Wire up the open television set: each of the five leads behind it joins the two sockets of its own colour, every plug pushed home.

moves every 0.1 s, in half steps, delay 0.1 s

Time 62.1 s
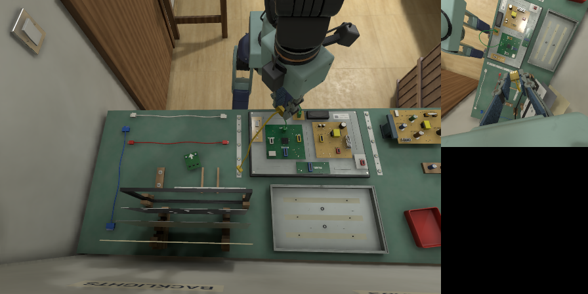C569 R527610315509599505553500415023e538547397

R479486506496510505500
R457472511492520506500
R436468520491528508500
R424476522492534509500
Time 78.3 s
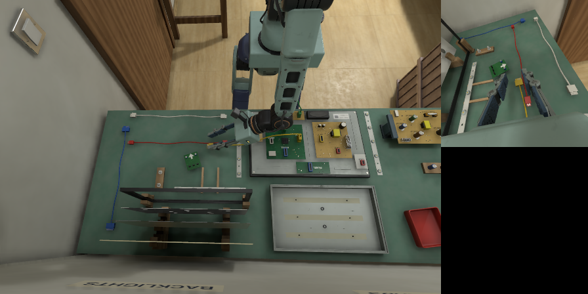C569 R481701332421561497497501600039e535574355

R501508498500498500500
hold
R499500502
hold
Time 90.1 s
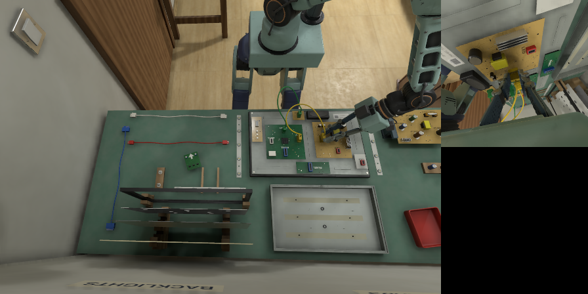C569 R590701336440580491500488401023e594574376

R494530498
R494530498
hold
hold
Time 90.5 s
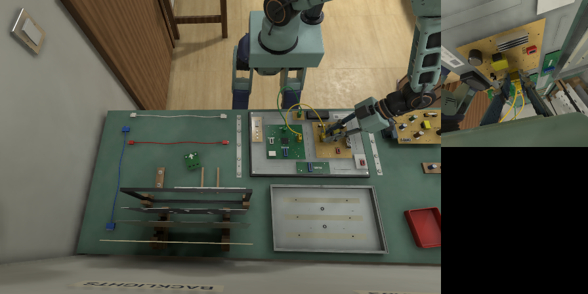C569 R590701336440579491500488401023e595574376

R497514497
R498500499
R500496500
R500496500501498498500
hold
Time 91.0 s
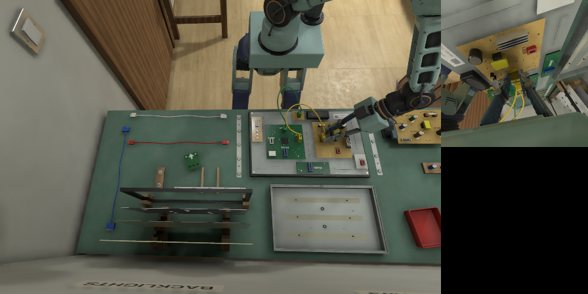C569 R589701336442581491500490401023e593573376

hold
hold
hold
hold
R500496500
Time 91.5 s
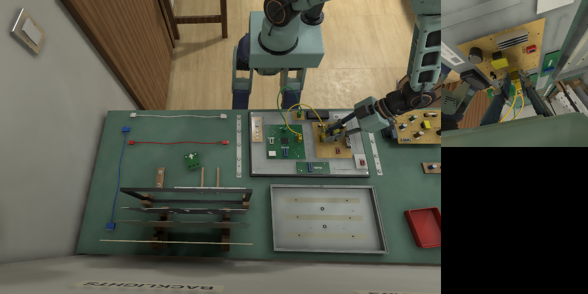C569 R589701336441580491501490401023e593573376

R500492500
R500488500
R497490500
R498492499
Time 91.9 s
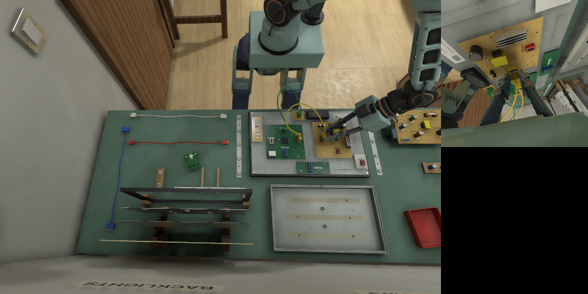C569 R589699336441580491501490401023e592571377

R500496500
hold
R500500500
hold
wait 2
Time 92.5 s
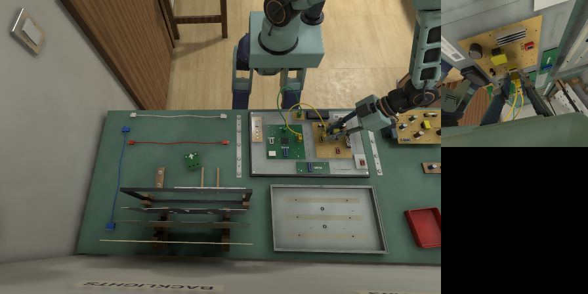C569 R589698336441580491501490401023e592571377

R501508498504504501500
R501516496506506502500
R501518496
R501512498
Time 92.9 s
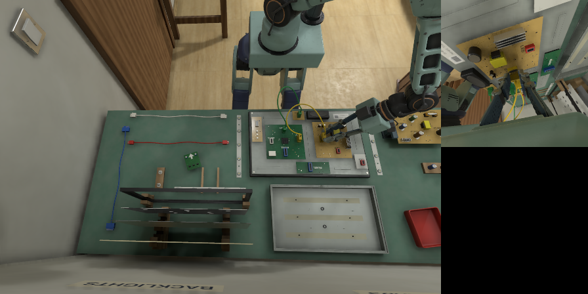C569 R589700335440580495498492400023e593574374

R497506500
R492504501
R495504503
R498506506504502501500
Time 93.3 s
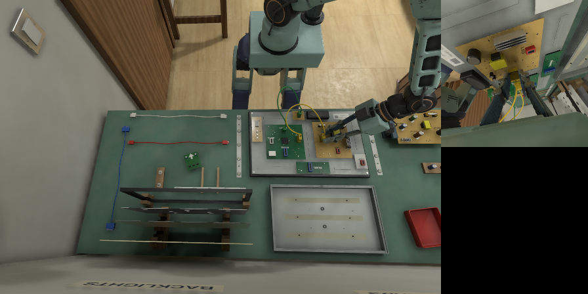C569 R589701335441580494499492400023e593574375

R497510503507502501500
R496514499511500499500
R494514498
hold
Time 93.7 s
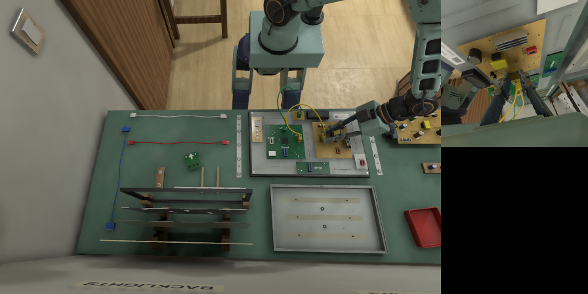C569 R589701335440580499498497400023e593575372

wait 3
R496516499
R494518500
hold
hold
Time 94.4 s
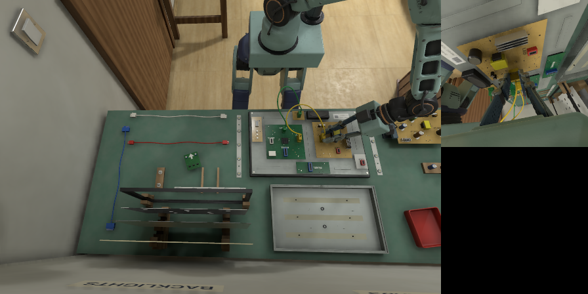C569 R589702335440580499498497400023e593576372

hold
hold
hold
hold
R494516498
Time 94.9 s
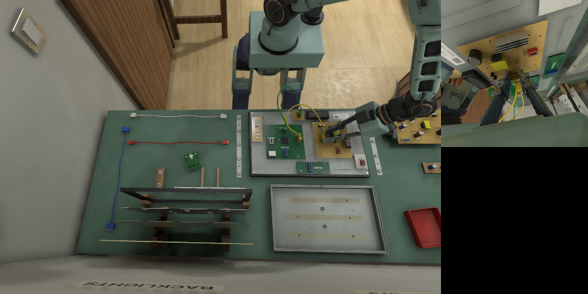C569 R589702335440580499498497400023e593576372

R493518499
R493520499
R493522499
hold
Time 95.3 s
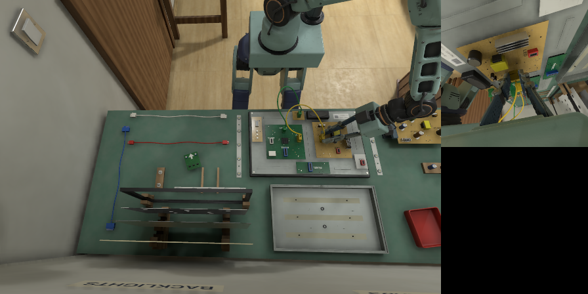C569 R589703335440580499498497400023e594577372

R493522499
hold
hold
R494510500
R497500500
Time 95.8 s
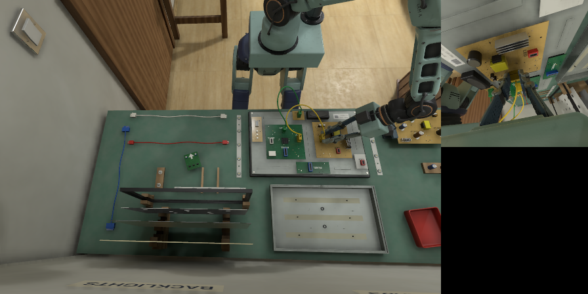C569 R589703335439580499498497400023e594577372

R497496500
hold
R500496500
hold
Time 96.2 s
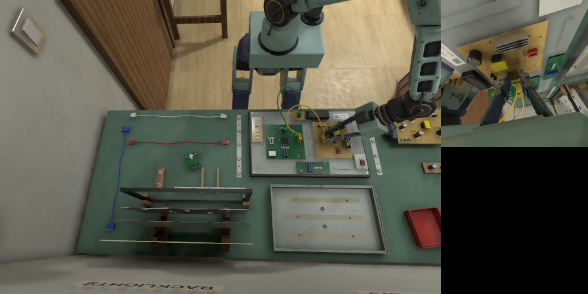C569 R589702335441581499498498400023e593576372

hold
R497504500
R497510500
R497516500
R496522499
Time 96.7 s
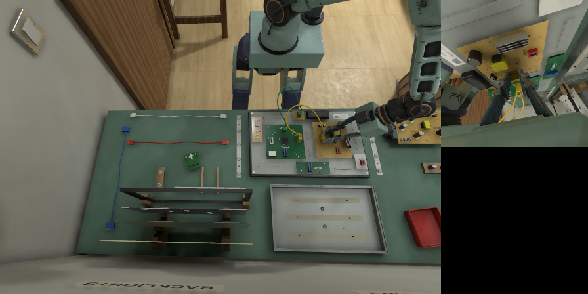C569 R589703335440580499498497400023e594576372

hold
R494522500
hold
hold
R497510500
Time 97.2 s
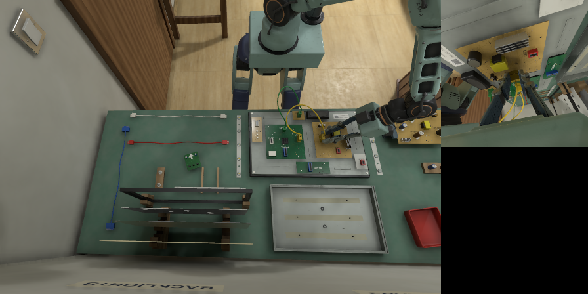C569 R589703335439579499498497400023e594577372

R500500500
R500496500
hold
R500496500
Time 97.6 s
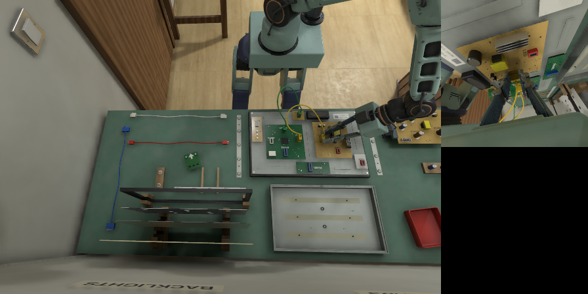C569 R589702335441581499498498400023e593576372

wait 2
R500496500500500503513
hold
R501496498500500500500
Re494500495
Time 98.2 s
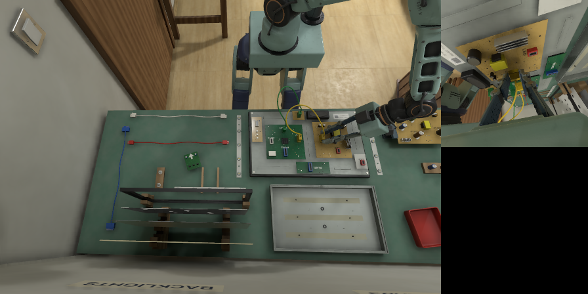C569 R589702335440580499498498400036e593576372

R506494502
R514478502
R528458500
R540442499500500497500
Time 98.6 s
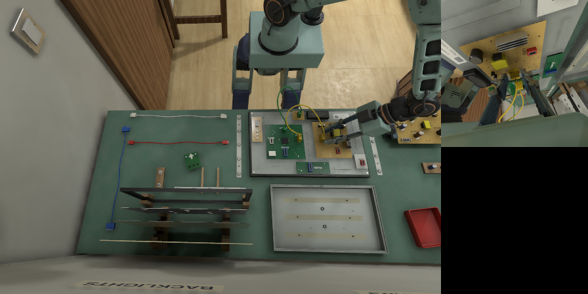C569 R591698335440580499498497400036e592574374

R547428500499500492500
R550418500500500484500
R550410500501500477500
R547410500499500470500
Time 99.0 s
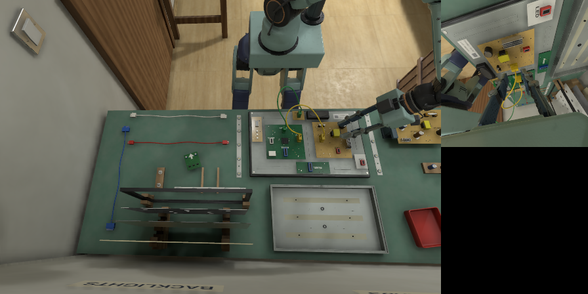C569 R602682335448585499498497400036e585564381

R537422500499500470500
R524444499501500477500
R513468500500502487500
R507484498
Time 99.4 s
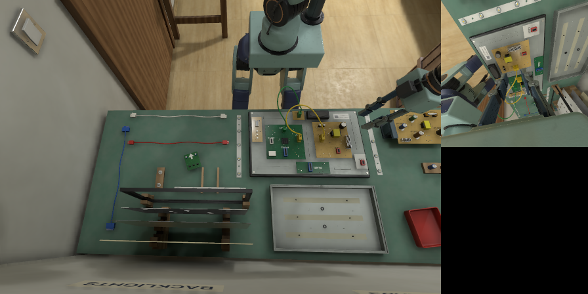C569 R608667335465594498498497400036e576556387

R503492500501500498500
hold
R500500500
hold
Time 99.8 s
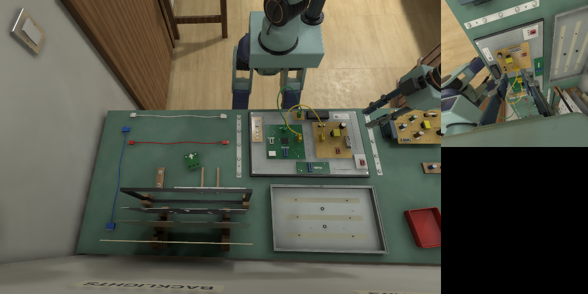C569 R609665335466594499497498400036e576556387

hold
R492494472494500492497
R482486443484500481497
R472480424479500475500
R467478418476498472500
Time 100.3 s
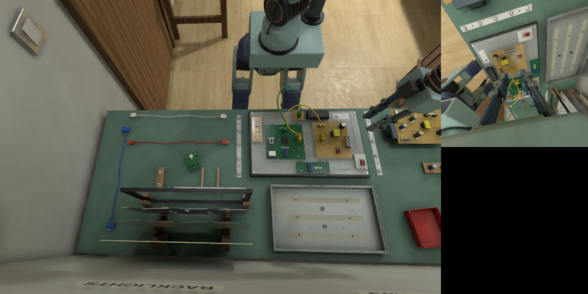C569 R607663328474596492497491400033e570553389

R463478414473496470500
R459478418473496470500
R451478425475496471500
R444482430475494471500
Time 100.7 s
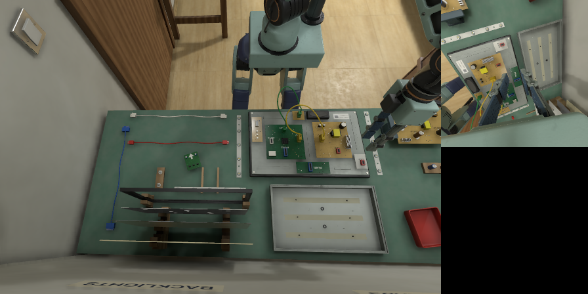C569 R598659310496596474496474404033e559549394

R430484441479494472500
R416488453488492474500
R405494470497490476500
R398502490505490478500
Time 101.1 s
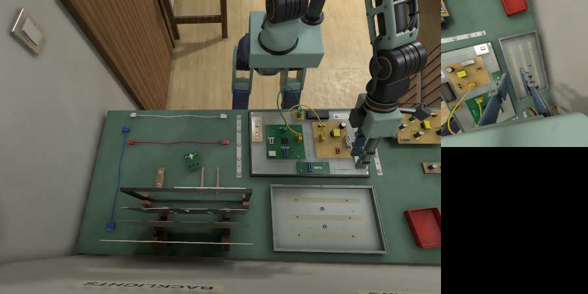C569 R582656298517591463494464407033e548547396

R398510513508490478500
R402516527508490478500
R407522539507492480500
R409528549507492482500
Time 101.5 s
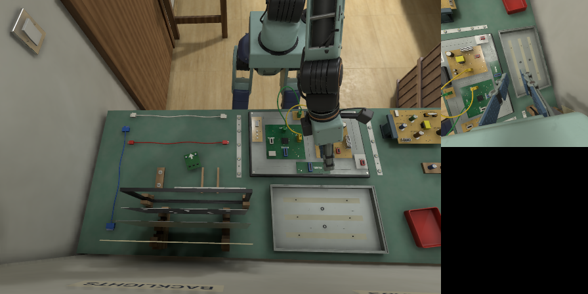C569 R560658301535589470495470405033e538547395

R411530556503494484500e453506497
R413534560502494486500
R416536563502494486500
R420538564502496488500
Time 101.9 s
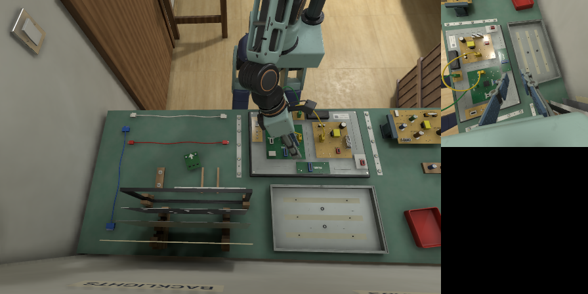C569 R540665314547585474496472404033e528549394

R423540566502496488500
R425540568505496488500
R424544569507496488500
R426544569507496488500
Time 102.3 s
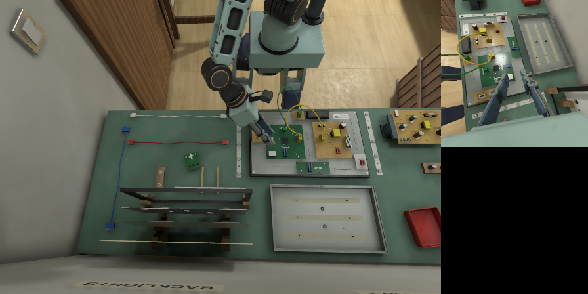C569 R524674328555580477496475403033e516553392

R427544572509496489500
R428546570510496488500
R429548569513498485500
R431548570516498484500
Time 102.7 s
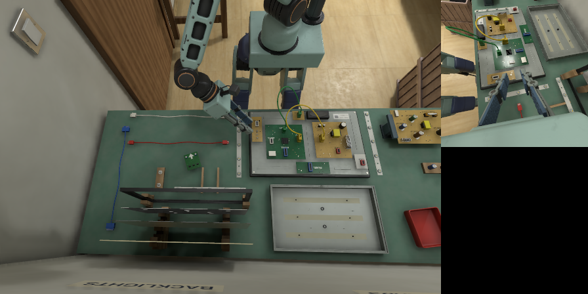C569 R508684344564575484497482402033e501562388

R431548573517498483500
R434550570517498480500
R439552563514498480500
R451550553511500483500
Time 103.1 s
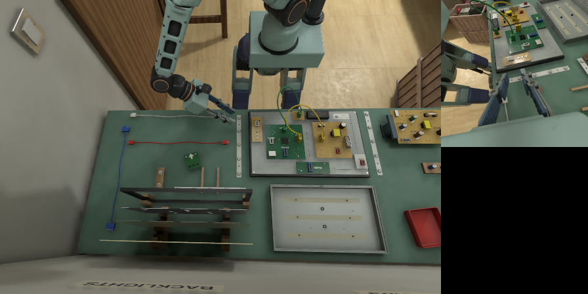C569 R493694359574567493496494400033e484577385

R468540535509500489500
R484526516
R496514505503500500500
R499508502
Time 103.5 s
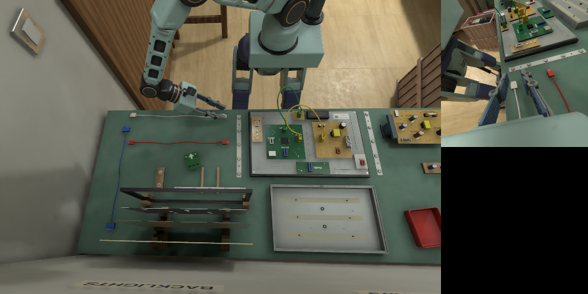C569 R487702366579562497496500400033e478586384

hold
hold
R500500500
hold
hold
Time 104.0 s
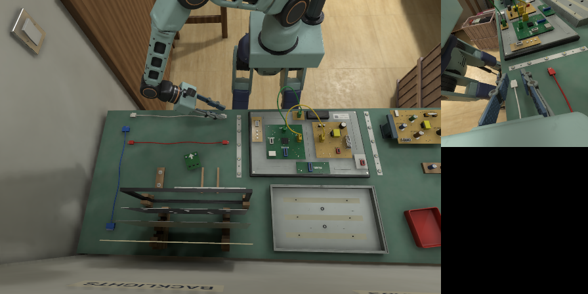C569 R487703366579562497496500400033e477586384

R499518507500500500496
R498538512500502500500
R498544512
R498538509
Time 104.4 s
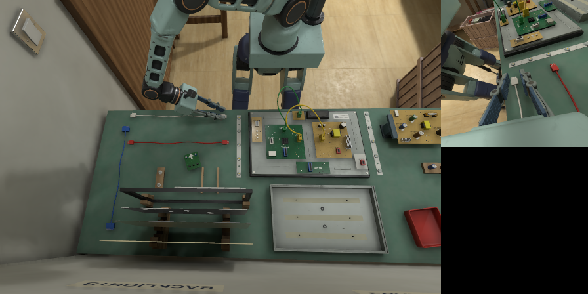C569 R486709368579561496495500400029e475591384

R499528504
R499518502
hold
hold
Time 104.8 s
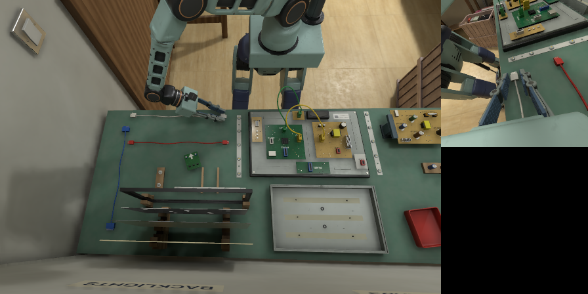C569 R486713368579561496495500400029e473594384

R500500500500502500481
hold
hold
hold
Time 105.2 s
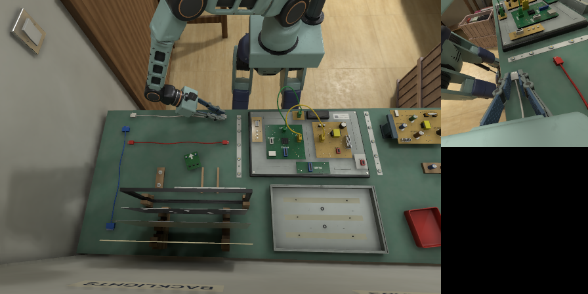C569 R486713368579561496494500400019e473594384

hold
hold
hold
hold
R501482498502498501500
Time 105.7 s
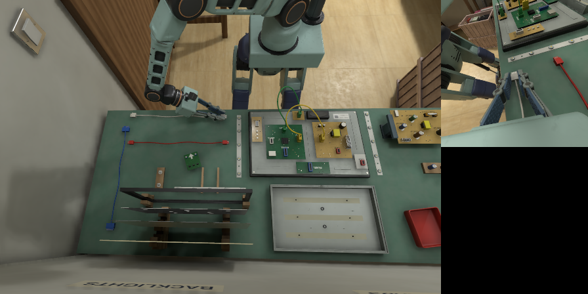C569 R486713368579561496494500400019e473594384

R504464498505498504500
R508448496511496512500
R512440495520492517500
R518436491524490521500e575426479
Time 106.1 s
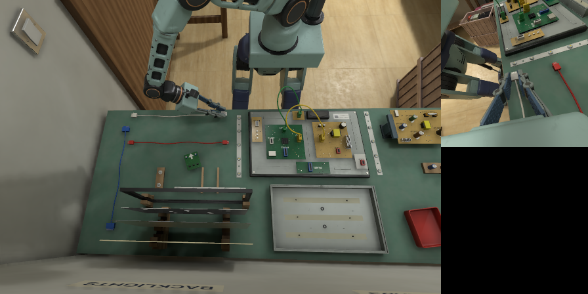C569 R488703368574568503497508400019e482582382

R522438490525490523500
R524440487524490528500
R527444486521492528500
R530446483518492531500
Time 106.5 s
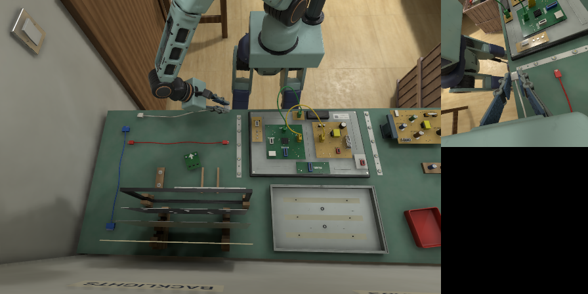C569 R493690365558579520500524403019e501567379

R534448481517490533500
R536454478513490534500
R538460477509490533500
R542462475507490532500
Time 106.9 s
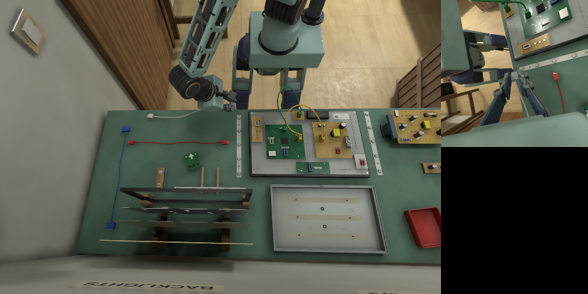C569 R500679360534589531499533406019e521555383

R544466472506490534500
R549472470502490535500
R551478467499490536500
R553486468494492535500
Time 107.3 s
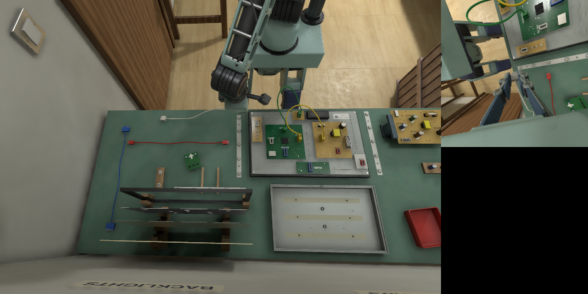C569 R511673353507594533497534406019e536550389

R554492467493492533500
R557500464490492534500
R558508462489492535500
R557518464487492534500
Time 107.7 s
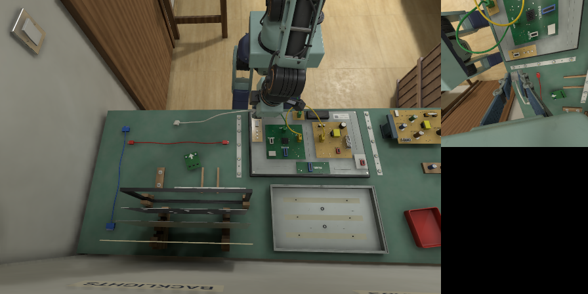C569 R523673345480594526495526404019e545548392

R557526464484492534500
R554538467483494533500
R550548469483496533500
R542556472483496533500
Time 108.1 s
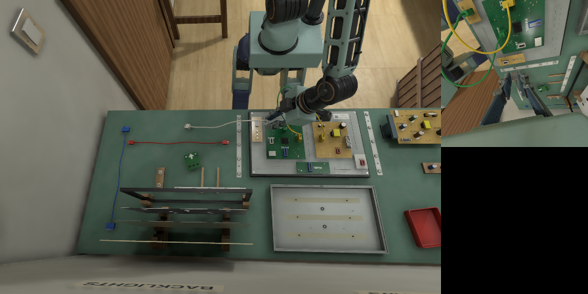C569 R535680338456589514495513401019e556552385

R536562476483494530500
R527562483485494524500
R517560489487496518500e557546457
R507544495492498509500
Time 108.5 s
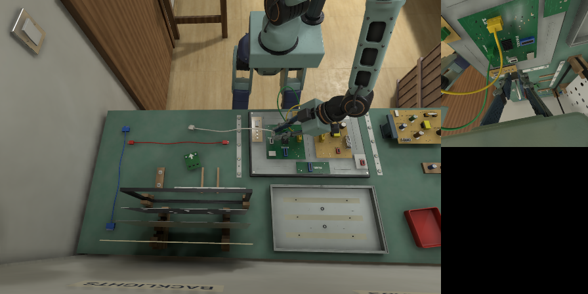C569 R541694334439579503497501400019e572562374

R501528498
R500514500
R500506500500500500500
R500502500
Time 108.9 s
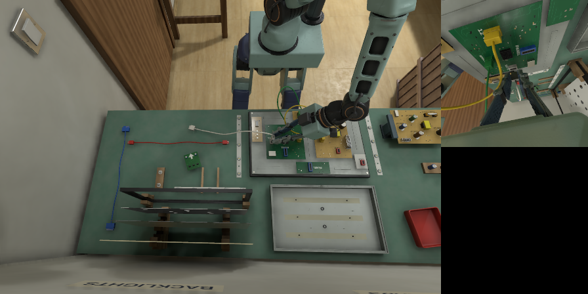C569 R542698333438579501498500400019e574565371

hold
hold
hold
hold
